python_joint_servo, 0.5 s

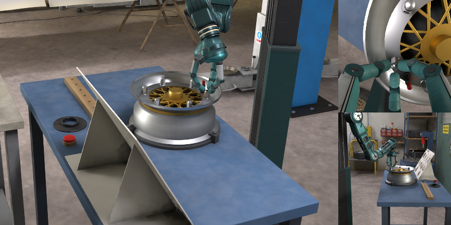R joints -72 21 98 32 -94 134, 161 437 144, 0 0 -100, 62 -79 0, 15, tips 0 -16 151, 13 8 151, -14 8 152. Torso joints 824. Base. Camera 265 2001 813, 1 -90 -44, -100 -3 4
arm.servo_j([-1.257, 0.375, 1.718, 0.560, -1.641, 2.336])
arm.gripper.move(0.015)
arm.move_thumb(0.000, -0.016, 0.151)
arm.move_index(0.013, 0.008, 0.151)
arm.move_middle(-0.014, 0.008, 0.152)
torso.move(0.824)
base.move(0.000, 0.000, 0.000)

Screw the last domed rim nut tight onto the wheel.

arm.servo_j([-1.242, 0.390, 1.641, 0.621, -1.664, 2.198])
arm.gripper.move(0.000)
arm.move_thumb(0.000, -0.009, 0.149)
arm.move_index(0.004, 0.003, 0.148)
arm.move_middle(-0.004, 0.002, 0.148)
